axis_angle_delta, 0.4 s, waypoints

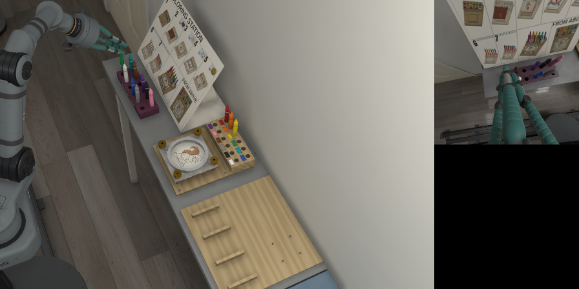R 591 444 1011, 69 4 -72, 41 -84 34, 17. Base. Camera 299 -895 2295, 27 53 -81, 91 -41 4

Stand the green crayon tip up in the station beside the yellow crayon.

position: 3.0 -4.0 7.6; rotation: 0.09 -0.97 -0.25 0.1; gripper: 1.1
